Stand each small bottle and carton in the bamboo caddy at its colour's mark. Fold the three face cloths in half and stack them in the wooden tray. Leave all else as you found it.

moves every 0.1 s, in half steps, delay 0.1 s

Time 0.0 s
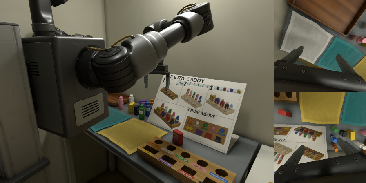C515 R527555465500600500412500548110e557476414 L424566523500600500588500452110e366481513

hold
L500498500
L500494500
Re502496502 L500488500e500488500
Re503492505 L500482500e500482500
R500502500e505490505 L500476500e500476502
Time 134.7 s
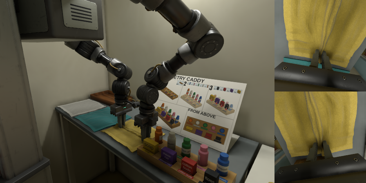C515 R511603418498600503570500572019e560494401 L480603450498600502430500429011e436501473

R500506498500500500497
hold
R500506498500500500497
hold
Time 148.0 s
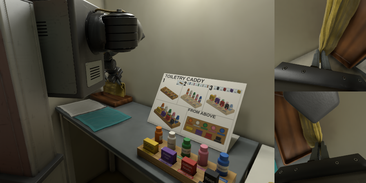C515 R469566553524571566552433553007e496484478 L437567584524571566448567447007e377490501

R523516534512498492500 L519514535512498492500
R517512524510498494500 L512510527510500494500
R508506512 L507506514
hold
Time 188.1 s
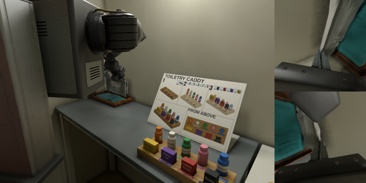C515 R474563559527563572546425548004e498485478 L442563589527564572453574452004e379496500

hold
hold
hold
hold
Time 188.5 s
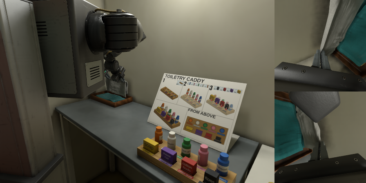C515 R474563559527563572546425548004e498485478 L442563589527564572453574452004e379496500

hold
hold
hold
hold
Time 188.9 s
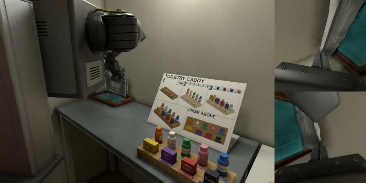C515 R474563559527563572546425548004e498485478 L442563589527564572453574452004e379496500

hold
R500504500 L500506500
R500510500 L500512500
R502520500 L502520500
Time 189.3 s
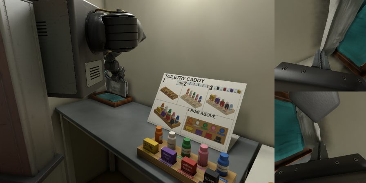C515 R474563559527563572546425548004e498485478 L442563589527564572453574452004e379496500

R502524500 L500524500
R497528495500500502500 L497528495500500502500
R489528487498500502500 L490526490
R484526482497500503500 L485526484498500502500
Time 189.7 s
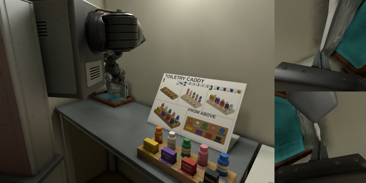C515 R474568559527564572547426548004e497488478 L442568589527564572453574452004e380499500

R482526482 L482526482498500502500
R482526482497500503500 L480526481497500503500
R482528480 L482528482497500503500
R482526480497500503500 L482528482497500503500
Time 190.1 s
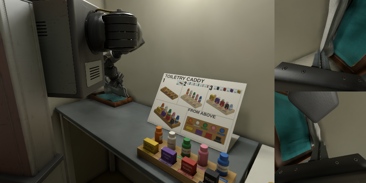C515 R471574555526566571549428549004e496491478 L438574585526566571451572451004e376501500

R482528480495502503500 L480526481497500503500
R482526482495502503500 L480526481497500503500
R482524482 L482526482495500503500
R480522479497500503500 L480524481495500503500e485498501
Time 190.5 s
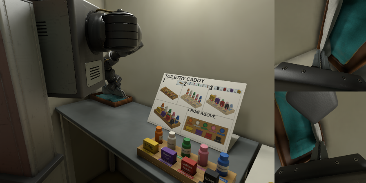C515 R467579551525568569550430551004e494495478 L434579581524568569450570449004e372503501

R480522479495500505500 L480520479495500503500
R480520479495500505500 L480518479497500505500
R480520479495500505500 L480520479495500505500
R480518479495500505500 L480520479495500505500
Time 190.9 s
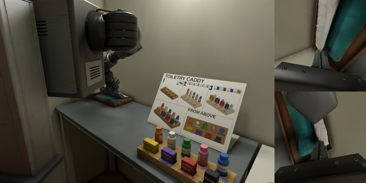C515 R463583547523571567552433553004e493497478 L431583577523570567448567447004e369503501

R482518480495500505500 L480520479495500505500
R480518479495500505500 L482518480495500505500
R482518480495500505500 L482516482495500505500
R484514482 L483514484
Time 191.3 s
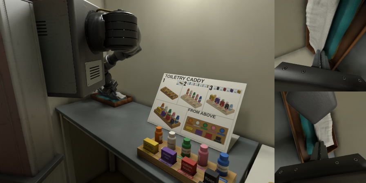C515 R459587543520574565554437555004e492500477 L427587573520573565446564445004e366503501

R489510487498500502500 L487512487497500503500
R494506492498500502500
L498502498
hold
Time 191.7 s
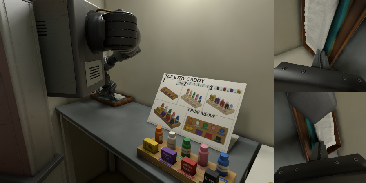C515 R457589541519575563555438556004e491501477 L424589571519575564445562444004e364504501

hold
hold
R500500500500500500516 L500500500500500500516
hold
hold
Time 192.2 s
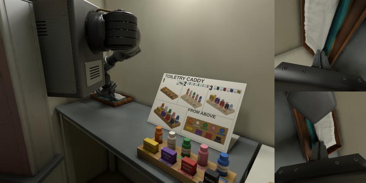C515 R457589541519575563555439556006e491501477 L425589571519575564445562444004e364504501

hold
hold
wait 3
R497496497 L497494497
R495490495 L495490495
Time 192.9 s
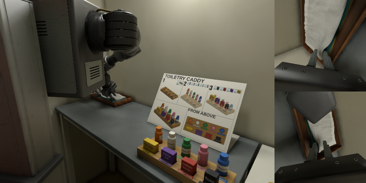C515 R457589541519575563555439556020e491501477 L425589571519575563445562444020e364504501

R492484490 L492484492
R489480487 L489482487
R487478487500500502500 L487478487498500502500
R485474486497500503500 L487474485495500505500
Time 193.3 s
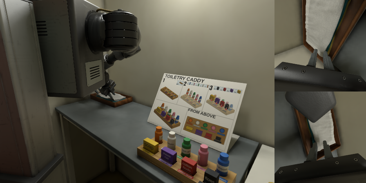C515 R455586539519575563556439556020e491499477 L423586569519575563445562444020e361502501

R488468481490500510500 L486466482490500510500
R485460476482500514500 L485460476484500515500
R486454472480500518500 L486454472482500518500
R487454468482500518500 L489454467479500520500e528448502
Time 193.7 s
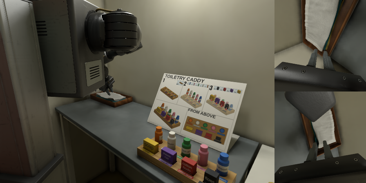C515 R452579535513581557560448561020e494494478 L420580565513581557440553439020e360495502

R496454462482502514500 L494454462480500516500e527448500
R504456456483502511500 L504456456483500511500
R509458451484502509500e534464495 L509458449484502509500
R509458451486502507500e528452494 L509458451486502507500
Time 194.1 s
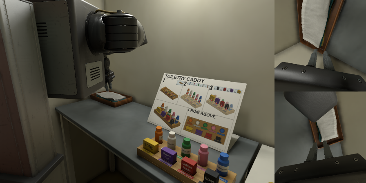C515 R451570527505588547565461566020e500488477 L419571558506588547436539434020e364486502

R509466459487502505500e518448494 L509464459488502508500
R507476469489502504500e512460494 L507476469490502506500
R504486484 L504486482493500503500
hold
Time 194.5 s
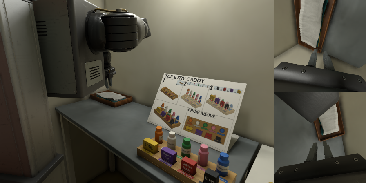C515 R453564520503592540567469568020e505479476 L421564550502592540433531433020e366479502

hold
hold
hold
R500496490498500500540 L502494490498502500540
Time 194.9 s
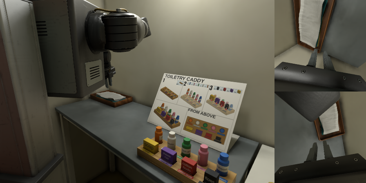C515 R453564520503592539567469568020e505478476 L421564550502592539434531432020e366479501

R502492480498500502540 L502490482498502502540
R503484470496500501540e505472495 L503484470496500501540
R504480462494500501540e504458493 L503482460494500501540
R504478456492502500540e504460493 L504478456492502500540
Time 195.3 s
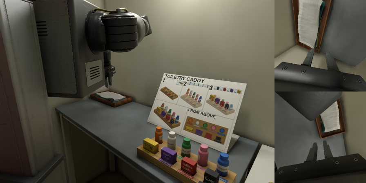C515 R454562515502593537567471568020e506476476 L421562545502593537433529431046e366477501

R504480456491502502540e508474494 L501478457491502502540
R502484464492502500540e510478494 L504482466493502503540
R504490474494500501540e503478495 L502488474494500501528e503480497
R501494486496500501540 L501494486
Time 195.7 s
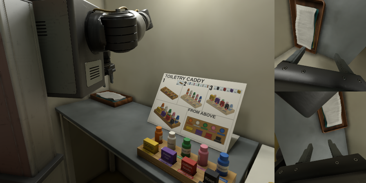C515 R454558507502595532568475569058e507469474 L422558538502595533432525431103e365474501

R499496496498500500540
R498500500500500500530
hold
hold
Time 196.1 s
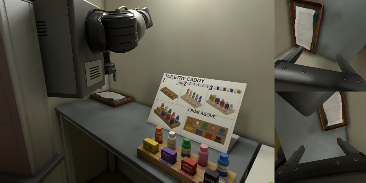C515 R454557506502595532568476569110e507467474 L422558536502595531432524431110e365472501

hold
hold
hold
hold
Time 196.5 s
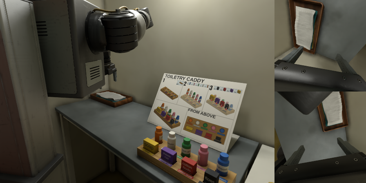C515 R454558506501595532568476569110e507467474 L422558536502595531432524431110e365472501

hold
hold
hold
hold
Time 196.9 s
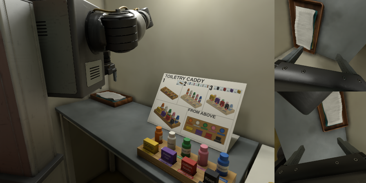C515 R454558506502595532568476569110e507467474 L422558536502595531432524431110e365472501

hold
hold
hold
hold
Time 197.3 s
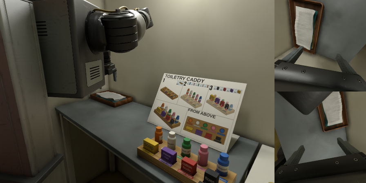C515 R454558506502595532568476569110e507467474 L422558536502595531432524431110e365472501

done
